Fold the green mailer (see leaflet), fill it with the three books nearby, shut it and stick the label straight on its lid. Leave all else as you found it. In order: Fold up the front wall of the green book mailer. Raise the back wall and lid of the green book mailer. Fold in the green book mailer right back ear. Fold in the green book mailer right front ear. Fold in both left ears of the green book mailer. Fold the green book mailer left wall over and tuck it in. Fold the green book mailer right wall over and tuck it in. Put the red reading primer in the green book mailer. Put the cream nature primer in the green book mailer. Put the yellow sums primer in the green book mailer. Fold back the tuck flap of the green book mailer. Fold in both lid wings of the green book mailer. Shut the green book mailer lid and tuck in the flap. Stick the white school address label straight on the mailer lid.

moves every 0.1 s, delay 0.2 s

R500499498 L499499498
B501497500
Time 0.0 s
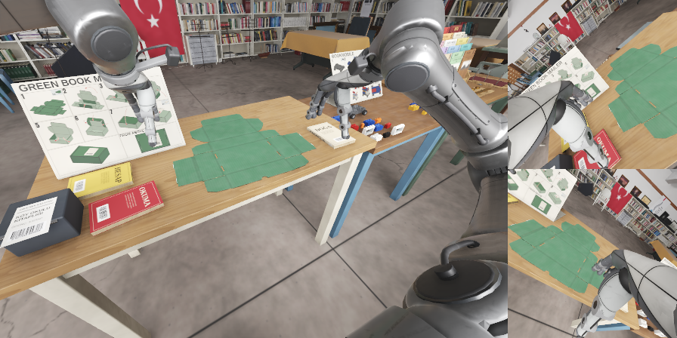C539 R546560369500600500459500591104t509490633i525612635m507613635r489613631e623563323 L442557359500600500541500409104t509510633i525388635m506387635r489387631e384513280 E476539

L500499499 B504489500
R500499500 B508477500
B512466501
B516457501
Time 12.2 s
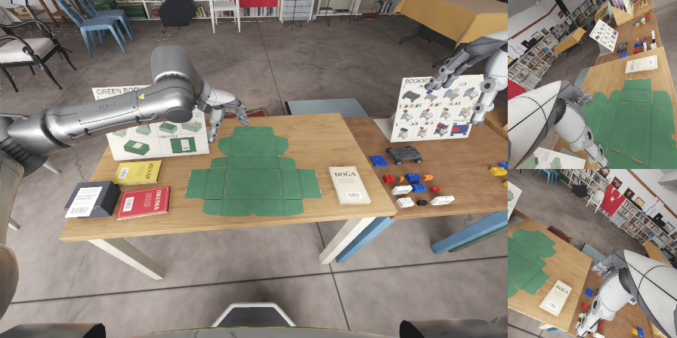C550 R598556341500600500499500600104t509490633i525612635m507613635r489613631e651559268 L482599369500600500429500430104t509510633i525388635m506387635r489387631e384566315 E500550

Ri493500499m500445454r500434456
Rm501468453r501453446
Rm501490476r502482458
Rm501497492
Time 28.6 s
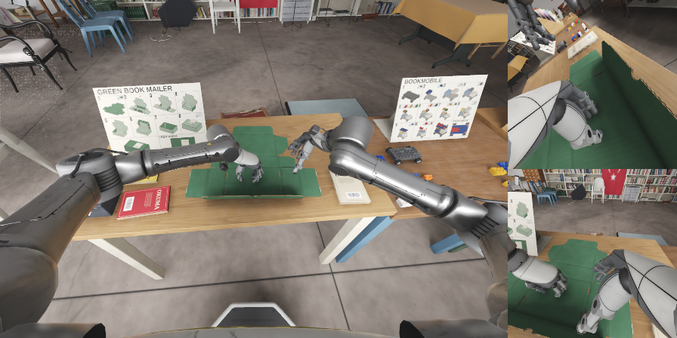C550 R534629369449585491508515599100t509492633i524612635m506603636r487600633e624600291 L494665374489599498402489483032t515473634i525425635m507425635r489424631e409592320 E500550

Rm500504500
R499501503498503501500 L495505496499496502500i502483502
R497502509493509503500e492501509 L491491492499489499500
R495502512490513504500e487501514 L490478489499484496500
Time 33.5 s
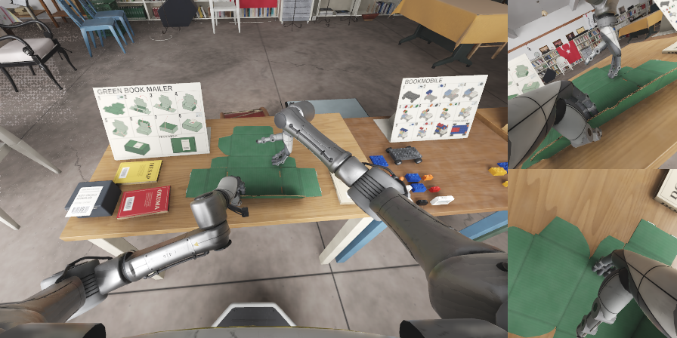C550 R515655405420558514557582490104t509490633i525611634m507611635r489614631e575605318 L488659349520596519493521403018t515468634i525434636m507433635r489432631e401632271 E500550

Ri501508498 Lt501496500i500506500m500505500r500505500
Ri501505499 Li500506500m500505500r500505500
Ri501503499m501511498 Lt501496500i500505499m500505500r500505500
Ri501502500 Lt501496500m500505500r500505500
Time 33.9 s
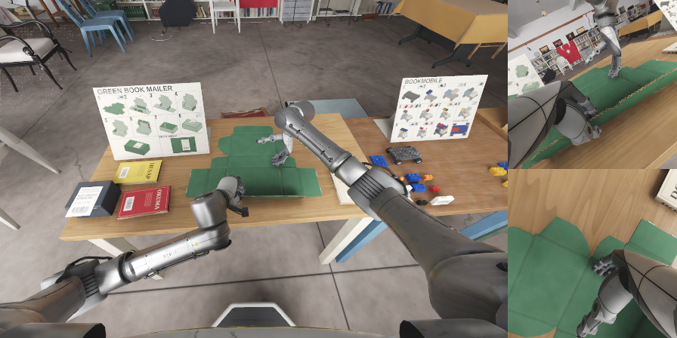C550 R515655405420558514557582490104t509490633i525611635m506612635r489614631e575605318 L488659349520596519493521403008t516464634i525441636m507439635r489438631e401632271 E500550

Ri501500500r500503499 Lr500504500
Ri500498501 Lt501488496i498509497m499503498r500506500
Ri500496501m500513498 Lt503474489i496516493m499506496
Ri500495502 Lt504464481i494522489m499510494
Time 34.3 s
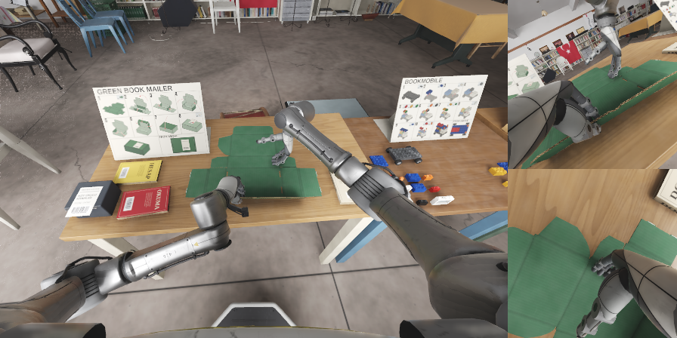C550 R515655405420558514557581490103t509490633i525609635m507610635r489613631e575605318 L488659349520596519493521403002t516462634i526444636m507444636r489444632e401632271 E500550

Ri500500501 Lt504465482r500507496
Ri500505499m501515498 Lt504465482i493523489m500510495r500508496
Ri500506498m501516498r500505499 Lt504466483
Ri500506498 Lt504465482r500507497
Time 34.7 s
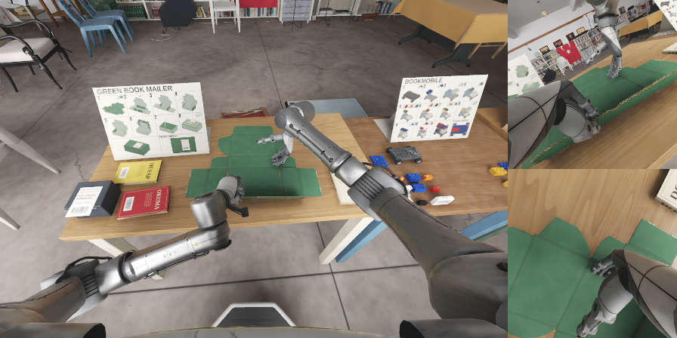C550 R515655405420558514557581489102t509490633i525607637m506610635r489612631e575605318 L488659349520596520493522403000t517459633i526445635m506445634r489446632e401632271 E500550

Ri500506498m501516497 Lt504465482m498509495
Ri500506498m501517497 L500498500t504465482r501507497
Ri500506498 L500485503t504465482
Ri500507498 L500471507t504465482
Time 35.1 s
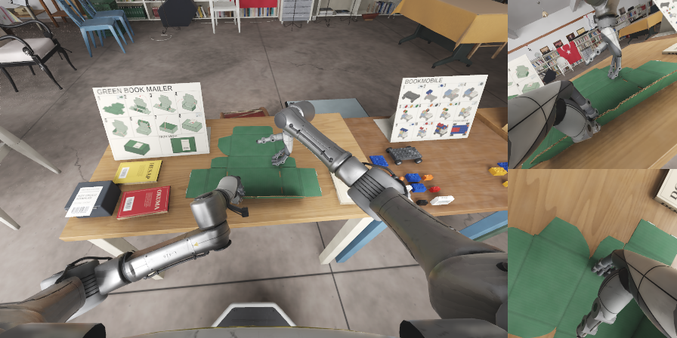C550 R515655405420558514557582490104t509490633i525609636m506611636r489613631e575605318 L488658349521596520493522403000t517459633i526446636m507445635r488447632e401632271 E500550

Ri500507498m501517497 L500464511t504465482
Ri500507497 L500463515498501501500t503465482e501485530
Ri500508497m501517496 L500464519495501500500t503466482i493523488e502481536
Ri500507497m501518496 L500466522493501500500t503466483i493524488e503478538
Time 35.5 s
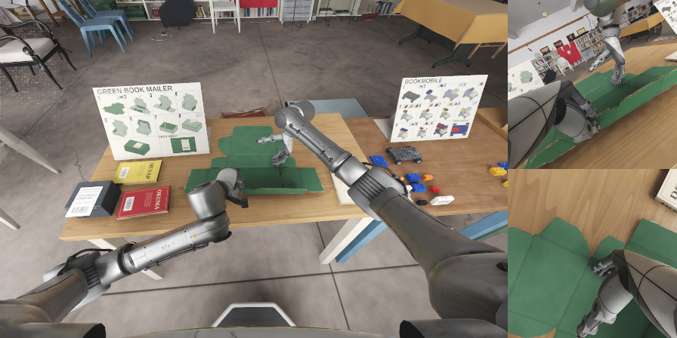C550 R515655405420558514557582490104t509490633i525610636m506611636r489614631e575605318 L488647353521596519493521403000t517459633i526445636m506446634r489447632e401628280 E500550

Ri500504499 L500468525491502501500t503466483
Ri500503499 L500469529488503501500t503466483m500508496r500507497
Ri500502499 L500472531487503500500t503467483i493525487
Ri500501500 L500476528489502500500t503467483
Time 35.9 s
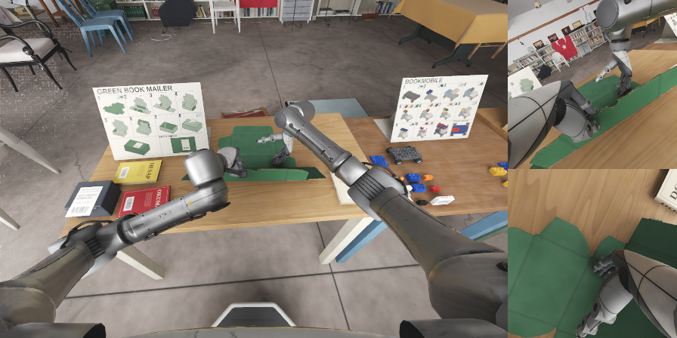C550 R515655405420558514557581490104t509490633i525611635m506612636r489614631e575605318 L488634363521598508491510401000t517458633i526445636m506446634r489448632e403618296 E500550

Ri500499500m501519495 L500495503499500500500t503467483
R502504498i500498501r500503499 L500514476510498501500t503467483m499507496
R511489498i500496501 L500526464514497500500t503466483
R523472499502500502500i500500501m501520495e523493499 L500531465514497500500t502466483
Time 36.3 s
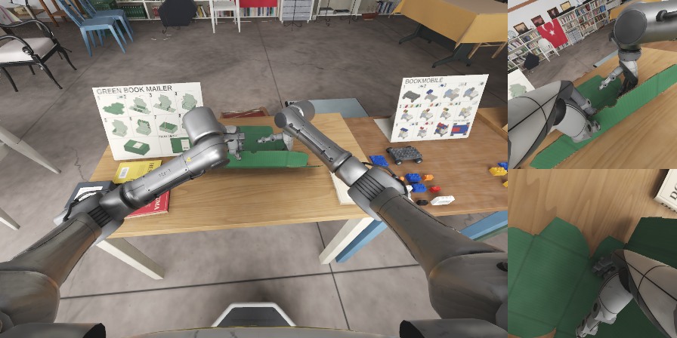C550 R515655404420558514557581489104t509490633i524609635m506611636r489613631e575605317 L488630366521598502490504401000t517459633i525445636m506446635r489449632e404616298 E500550

R532469504503504505500i500504499r500499500 L502534468511498500500t502466483
R534476509504509507500m500491503r500498501 L502537473507499500500t502466483r500507496e495520463
R534487512504512509500m499484504r500497501 L501537479t502466483e496514471
R531494515504513510500i501504499m499485504 L500535485501500500500t502466483e498510477
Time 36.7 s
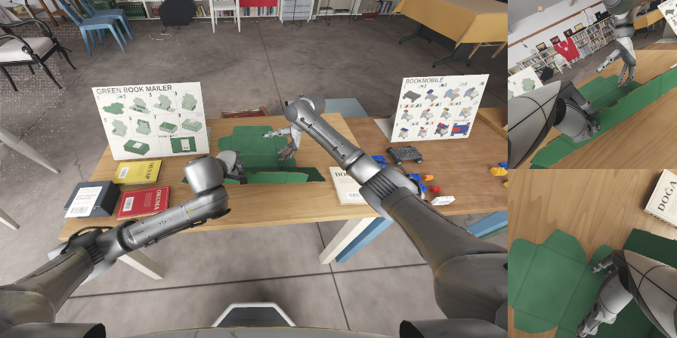C550 R526644407418553522552585488104t509490633i524609636m507628632r489615631e585604315 L488644354521596519493520402000t517459633i525445636m506446635r489448632e401628280 E500550

R530498515504514510500 L500532489t502466483
R529498515505515509500m500497501 L499528492t502466483
R529498515505515509500 L500516495t502466483
R528499516505514509500m500499500 Lt502466483i494524488
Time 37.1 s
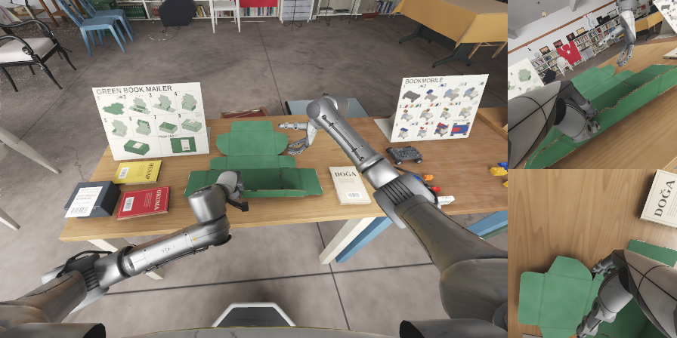C550 R538642413417541539538591484104t509490633i525612635m506614635r489613631e591607310 L488656349520596520493521403000t517459633i525446636m506446635r488448632e400632270 E500550

R524507519504513508500 L500504499t502466483m500506497
R515515523503512507500 Lt501466483
R497522523502508504500 Lt501466483
R480524520 Lt501465483i494523488
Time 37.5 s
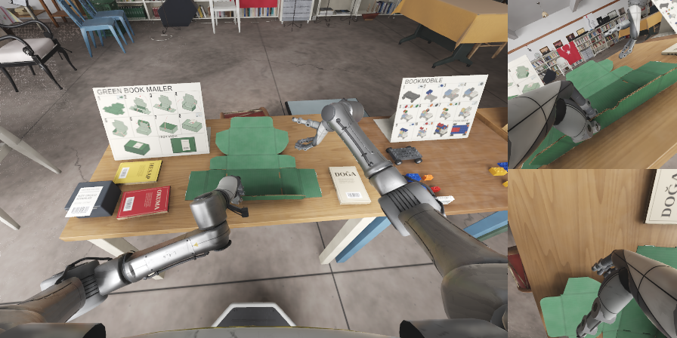C550 R549644423422528557523596484104t509490633i525612635m506613636r489613631e591609310 L488658349521596520493522403000t517460633i525446636m506447634r488449631e400632270 E500550

R469516513 Lt501465482
R464505505 Lt501465482
R462500500 Lt501465482m500505497
R465499500 Lt501465482
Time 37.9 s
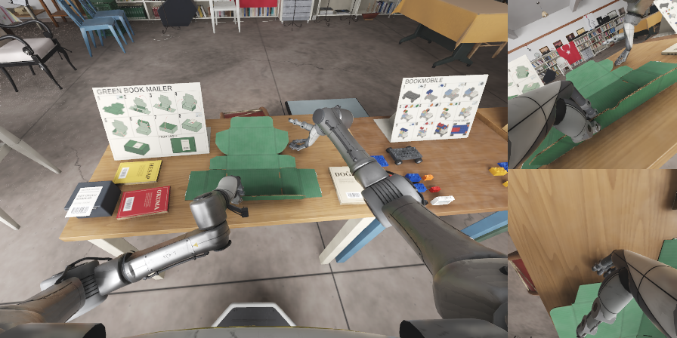C550 R541652430424525560519597484104t509490633i525612635m506613636r489613631e580608314 L488658349521596520493522403000t517460633i525446636m506447634r488449631e401632270 E500550

R478499500 Lt501465482
Lt501465483
Lt501465483
Ri499500500 Lt500465482m500504498
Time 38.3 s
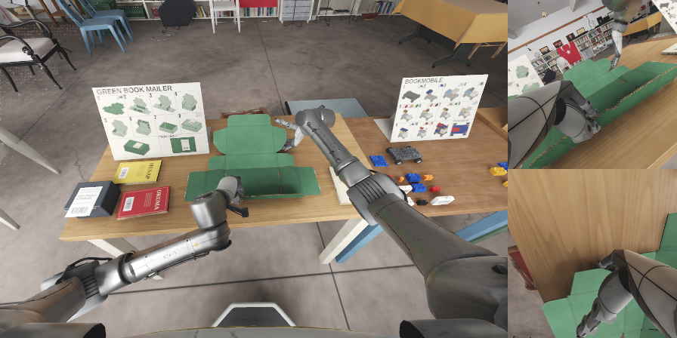C550 R529652430425526561520597484104t509490633i525613635m506613636r489613631e574608315 L488658349521596520493522403000t517460633i525446636m506447634r488449631e401632270 E500550

Lt500465482
Lt500465482
R500499498e502497502 Lt500465482
R500498498i500499500 Lt500465482
Lt500465482
